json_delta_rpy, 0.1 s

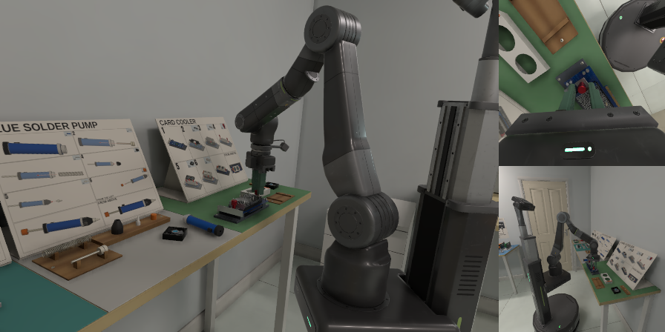R 261 -375 62, 0 0 -100, -45 89 0, 25. Base. Camera 382 706 360, -8 -98 -20, -100 6 8

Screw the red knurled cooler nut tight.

{"arm": {"position": {"x": 0.5, "y": -0.6, "z": -0.5}, "rotation": {"roll": 0.0, "pitch": 0.0, "yaw": 11.9}}}
